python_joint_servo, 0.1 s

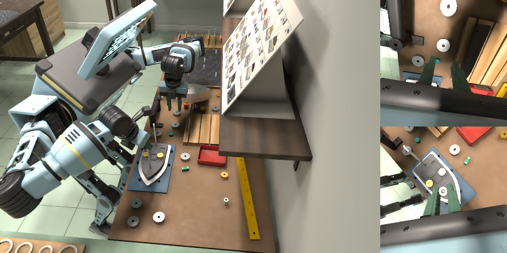R joints 137 60 -77 125 -67 75 -10, 436 -163 165, 11 49 -86, 98 -21 0, 15. L joints 135 36 -78 123 106 -101 14, 403 126 116, 0 1 -100, 97 26 0, 31. Torso joints 255. Base. Camera 865 -768 862, -31 70 -65, 92 39 -1
right.servo_j([2.396, 1.053, -1.342, 2.177, -1.166, 1.316, -0.177])
right.gripper.move(0.015)
left.servo_j([2.350, 0.632, -1.356, 2.153, 1.842, -1.760, 0.252])
left.gripper.move(0.031)
torso.move(0.255)
base.move(0.000, 0.000, 0.000)

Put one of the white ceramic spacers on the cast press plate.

right.servo_j([2.316, 1.077, -1.373, 2.224, -1.249, 1.252, -0.186])
right.gripper.move(0.000)
